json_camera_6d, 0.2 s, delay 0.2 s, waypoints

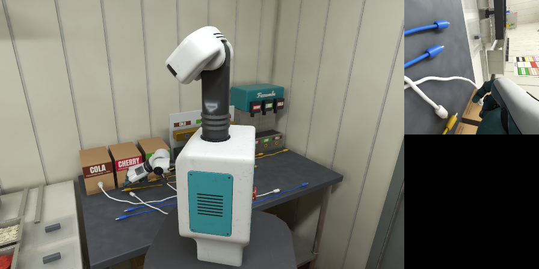R -342 242 1279, -39 50 77, -81 20 -54, 40, tips 16 10 117, 15 86 121, 6 44 74, -10 40 66, -21 39 59. Base. Camera 753, 0 -94 -35
{"arm": {"position": [-0.342, 0.242, 1.279], "rotation": [0.431, 0.840, -0.330, -0.814, 0.204, -0.543], "gripper": 0.040, "thumb": [0.016, 0.010, 0.117], "index": [0.015, 0.086, 0.121], "middle": [0.006, 0.044, 0.074], "ring": [-0.010, 0.040, 0.066], "little": [-0.021, 0.039, 0.059]}, "base": [0.000, 0.000, 0.000]}

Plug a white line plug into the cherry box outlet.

{"arm": {"position": [-0.349, 0.261, 1.301], "rotation": [0.429, 0.868, -0.252, -0.783, 0.218, -0.583], "gripper": 0.027, "thumb": [0.017, 0.021, 0.106], "index": [0.016, 0.075, 0.107], "middle": [0.006, 0.044, 0.074], "ring": [-0.010, 0.040, 0.066], "little": [-0.021, 0.039, 0.059]}, "base": [0.000, 0.000, 0.000]}
